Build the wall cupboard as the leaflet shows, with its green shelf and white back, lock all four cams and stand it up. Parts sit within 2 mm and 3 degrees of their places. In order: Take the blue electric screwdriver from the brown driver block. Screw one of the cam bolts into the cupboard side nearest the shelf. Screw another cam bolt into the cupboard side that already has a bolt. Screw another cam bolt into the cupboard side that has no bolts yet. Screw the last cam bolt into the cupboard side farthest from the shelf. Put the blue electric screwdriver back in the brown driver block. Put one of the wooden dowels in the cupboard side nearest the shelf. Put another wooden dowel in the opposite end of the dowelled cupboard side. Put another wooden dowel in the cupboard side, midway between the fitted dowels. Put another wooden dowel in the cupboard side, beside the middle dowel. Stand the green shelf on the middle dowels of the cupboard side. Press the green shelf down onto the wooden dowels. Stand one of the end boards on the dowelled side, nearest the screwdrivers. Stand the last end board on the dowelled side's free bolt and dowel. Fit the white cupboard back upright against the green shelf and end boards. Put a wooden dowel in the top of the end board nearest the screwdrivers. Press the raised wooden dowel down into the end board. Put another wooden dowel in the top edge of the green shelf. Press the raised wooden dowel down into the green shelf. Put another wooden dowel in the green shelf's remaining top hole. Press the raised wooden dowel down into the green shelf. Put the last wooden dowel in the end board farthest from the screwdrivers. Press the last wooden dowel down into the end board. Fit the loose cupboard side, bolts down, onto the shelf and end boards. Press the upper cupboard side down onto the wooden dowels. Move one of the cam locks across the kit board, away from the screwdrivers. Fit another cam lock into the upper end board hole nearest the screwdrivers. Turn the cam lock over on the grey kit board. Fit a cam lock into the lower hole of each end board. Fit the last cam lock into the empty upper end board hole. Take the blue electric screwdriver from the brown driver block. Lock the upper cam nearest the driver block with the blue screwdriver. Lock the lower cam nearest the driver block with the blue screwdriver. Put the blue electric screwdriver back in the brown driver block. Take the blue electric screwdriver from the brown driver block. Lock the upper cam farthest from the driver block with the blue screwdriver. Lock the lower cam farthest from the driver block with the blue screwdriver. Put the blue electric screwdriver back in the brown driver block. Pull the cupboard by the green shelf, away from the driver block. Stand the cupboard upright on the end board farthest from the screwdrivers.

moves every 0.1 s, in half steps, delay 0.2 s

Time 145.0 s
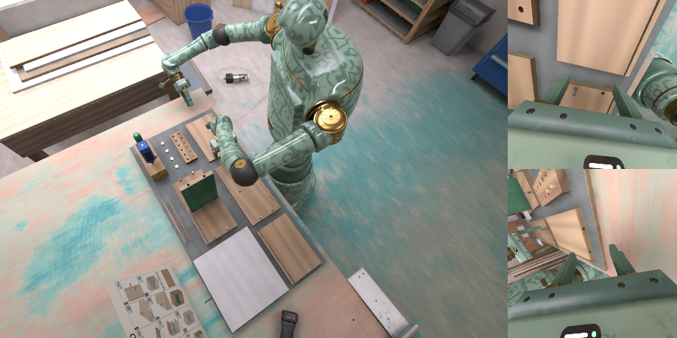C563 R435778475541567438463575556060e477715529 L479778406499600500583501556080e503697343

hold
R502498500 L500508500
L500520500
L502536500
L502544500
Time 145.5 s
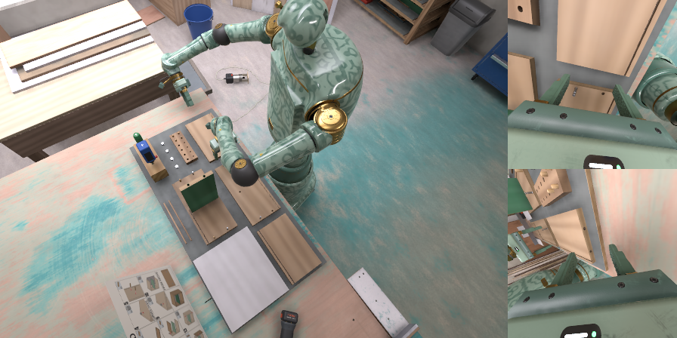C563 R435778475541567438463575556060e476715529 L479779406499600500583501556080e503697343

L502542500
L500530500
L496516506
L491506515
L482500531
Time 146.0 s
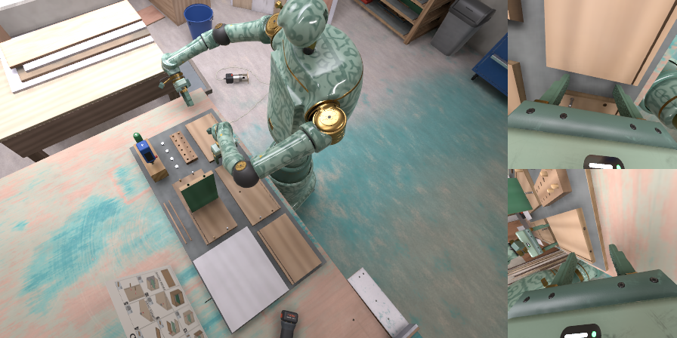C563 R435778475541567438463575556060e477715529 L479788406500600500583500556080e504704345

L473498544
L465498552
L467500552
L474498542
L484498527
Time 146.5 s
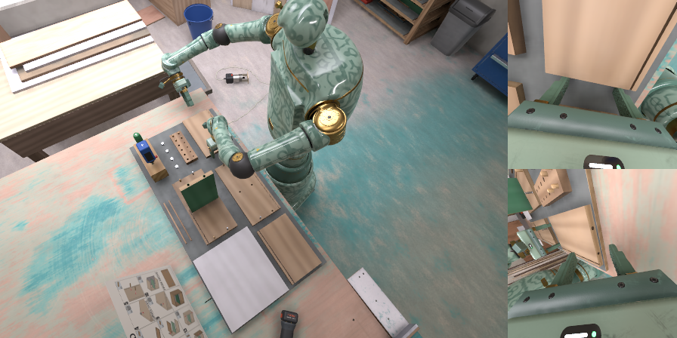C563 R435778475541567438463575556060e477715529 L473789416500600500583500556080e501706354

L491498513
hold
hold
hold
hold
R502504498
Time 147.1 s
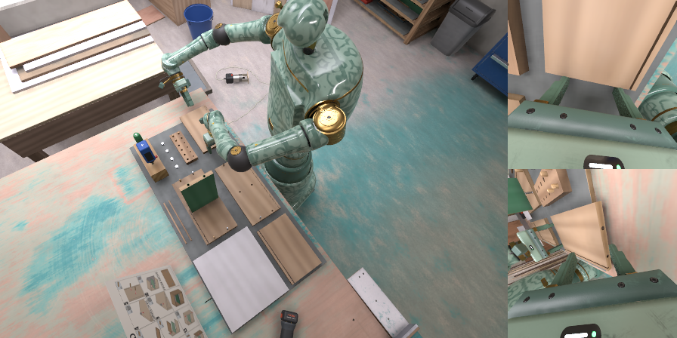C563 R435778475541567438463575556060e477715529 L470789421500600500583500556080e499706361

R506510494
R507520488
R509526483
R511530483
R511528483
R511518481
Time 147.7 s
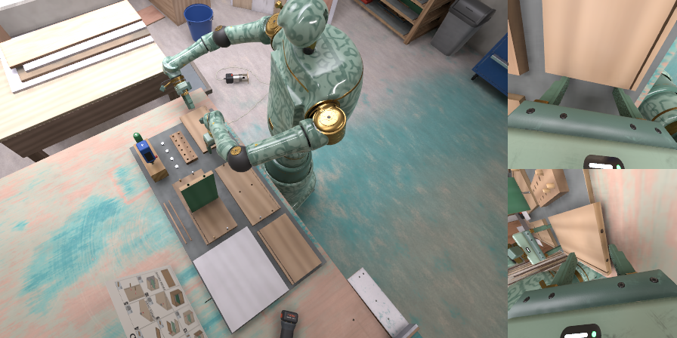C563 R436781473541566438463575556060e477717528 L470789421499600500583500556080e499707361

R513504481500500500500
R515490481498500498500
R515480481496500496500
R516468473492500494500
R522460465488500493500
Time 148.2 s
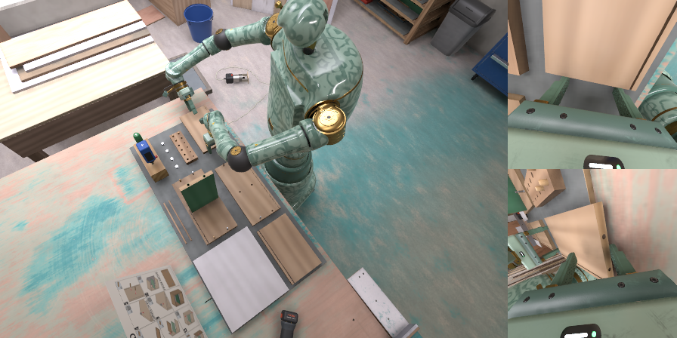C563 R439785468541566438464575555060e478719527 L470789421500600500583500556080e499707361

R528456458485500491500 L498498506
R528454458485500491500
R527452456485500491500
R528452458485500491500
R522462469490500493500
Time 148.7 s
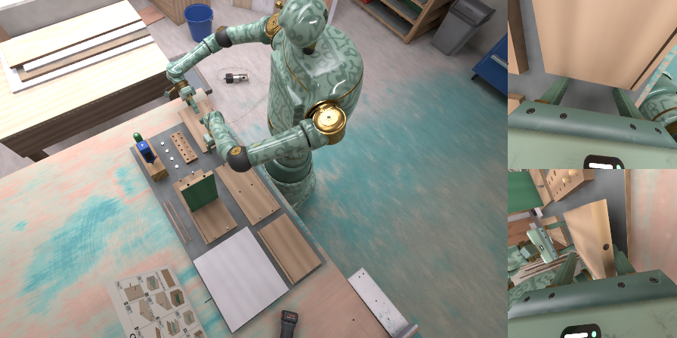C563 R444775460545558432468581548060e479718530 L470789420500600500583500556080e499707360

R515472479494500494500
R507486490
hold
hold
R502498502500500500460
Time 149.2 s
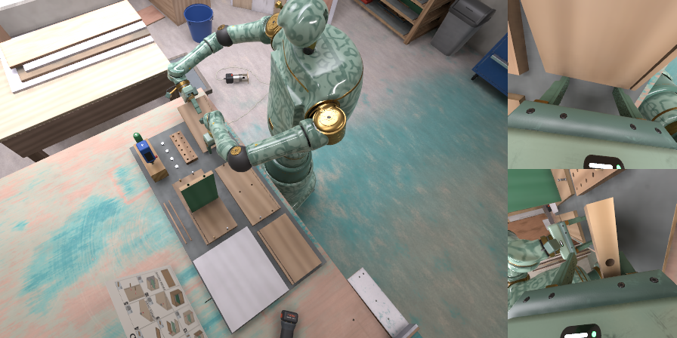C563 R448767453548550428473587542060e480718531 L470789421500600500583500556080e499707361

R502498500500500500460
R500498500500500500460
R500500500500500500480
hold
hold
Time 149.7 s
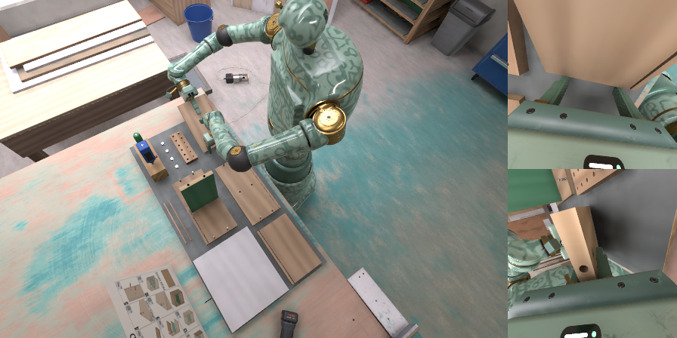C563 R448767454548550428473587542016e480718531 L470789421499600500583500556080e499707361

R502498500500500500500
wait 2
R498488502 L507480492
R498478504 L515460479
R498478502 L524436464508494502500
R500488500 L531424454520484501500
R500494500 L535428452538470502500
